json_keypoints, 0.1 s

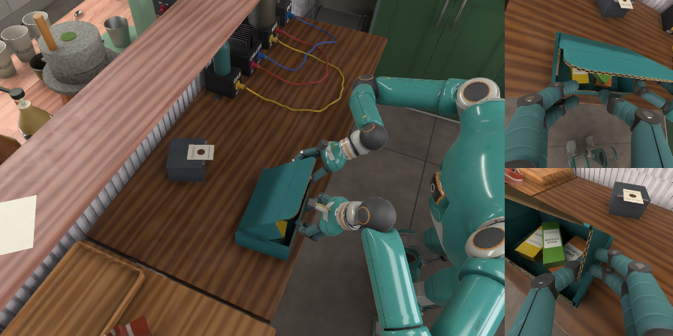R 542 19 905, 78 29 -55, 42 -90 13, 1, tips 0 -8 146, 12 14 148, -12 6 145. L 492 197 972, 55 -32 -77, -13 -94 30, 25, tips 0 22 145, 12 -21 147, -12 -20 146. Base. Camera 500 705 1808, 15 -59 -79, -97 -25 0
{"right": {"points": [448.6, -16.1, 971.2, 537.9, 28.2, 903.5, 547.0, 8.9, 906.2], "thumb": [0.0, -8.4, 146.0], "index": [11.5, 14.4, 147.6], "middle": [-11.5, 6.0, 144.9]}, "left": {"points": [426.0, 235.6, 1064.6, 488.7, 175.6, 978.7, 494.7, 218.5, 965.1], "thumb": [0.0, 21.6, 145.3], "index": [11.5, -21.4, 146.8], "middle": [-11.5, -20.3, 146.2]}, "base": [0.0, 0.0, 0.000]}

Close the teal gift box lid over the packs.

{"right": {"points": [449.7, -15.8, 968.9, 538.2, 28.1, 900.0, 546.8, 10.2, 902.7], "thumb": [0.0, 1.0, 141.7], "index": [11.5, -3.6, 140.6], "middle": [-11.5, 5.3, 144.2]}, "left": {"points": [419.5, 231.1, 1070.4, 483.4, 169.2, 986.7, 483.8, 210.9, 968.5], "index": [11.5, -21.2, 146.8], "middle": [-11.5, -20.4, 146.1]}}
